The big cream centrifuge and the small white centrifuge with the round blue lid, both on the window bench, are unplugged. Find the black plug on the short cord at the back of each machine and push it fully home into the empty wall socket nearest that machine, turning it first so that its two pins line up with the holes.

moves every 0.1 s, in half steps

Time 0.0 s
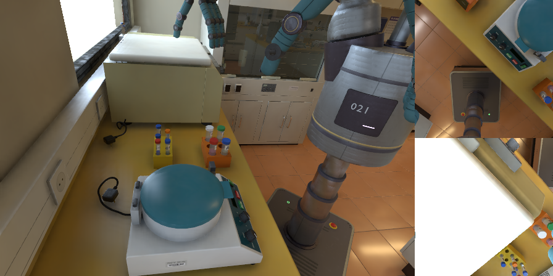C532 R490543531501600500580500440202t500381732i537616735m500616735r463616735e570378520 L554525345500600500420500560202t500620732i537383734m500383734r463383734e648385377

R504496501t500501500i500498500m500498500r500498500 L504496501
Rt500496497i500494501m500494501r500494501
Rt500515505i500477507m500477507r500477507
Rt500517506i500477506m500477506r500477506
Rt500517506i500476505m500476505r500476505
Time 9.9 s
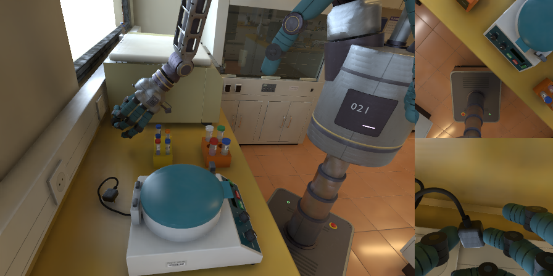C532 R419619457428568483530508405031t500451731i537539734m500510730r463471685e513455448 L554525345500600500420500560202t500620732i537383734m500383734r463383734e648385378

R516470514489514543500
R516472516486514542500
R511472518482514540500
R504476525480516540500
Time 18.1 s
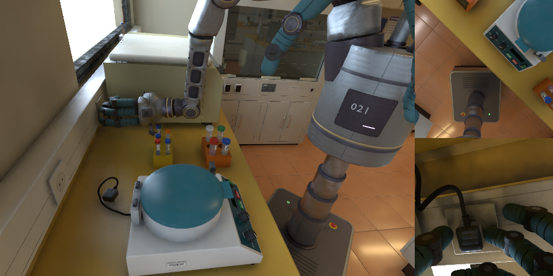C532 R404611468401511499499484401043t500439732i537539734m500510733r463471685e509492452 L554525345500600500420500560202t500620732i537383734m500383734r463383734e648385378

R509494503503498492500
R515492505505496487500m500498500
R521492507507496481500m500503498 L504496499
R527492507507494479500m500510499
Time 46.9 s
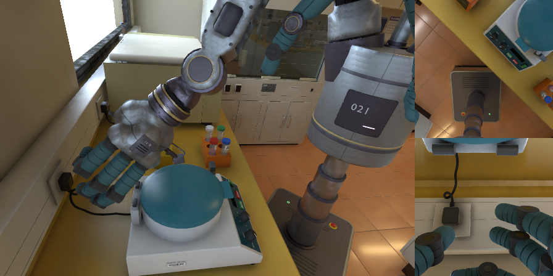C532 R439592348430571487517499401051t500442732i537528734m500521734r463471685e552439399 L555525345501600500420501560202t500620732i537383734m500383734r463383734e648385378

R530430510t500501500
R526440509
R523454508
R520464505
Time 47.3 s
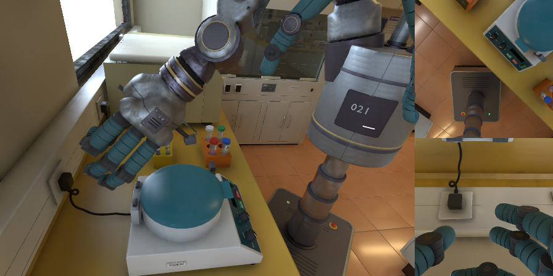C532 R445580349431571488517500401050t500442732i537528734m500521734r463471685e557427402 L554525345501600500420501560202t500620732i537383734m500383734r463383734e648385378

R511478504 L506496500
hold
hold
hold
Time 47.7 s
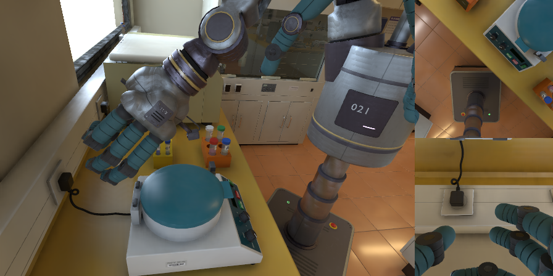C532 R446578350431571489516500401050t500442732i537528734m500521734r463471685e558425402 L554525345500600500420500560202t500620732i537383734m500383734r463383734e648385378

hold
hold
hold
hold
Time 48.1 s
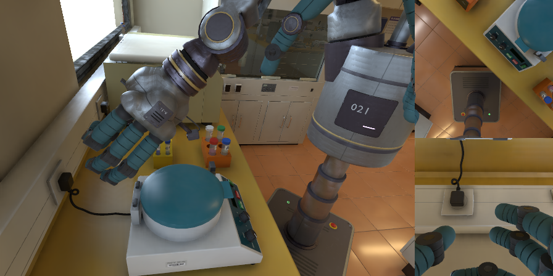C532 R446578350431571489516500401050t500442732i537528734m500521734r463471685e558425402 L554525345500600500420500560202t500620732i537383734m500383734r463383734e648385378

hold
hold
hold
R504496501
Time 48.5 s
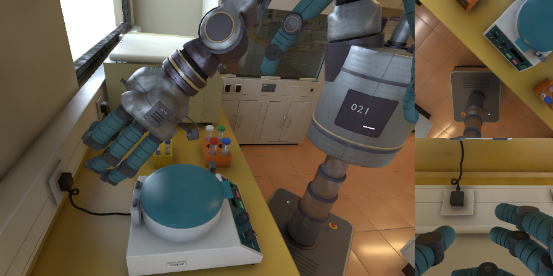C532 R445578350431571489516500401050t500442732i537528734m500521734r463471685e558425402 L554525345500600500420500560202t500620732i537383734m500383734r463383734e648385378

done
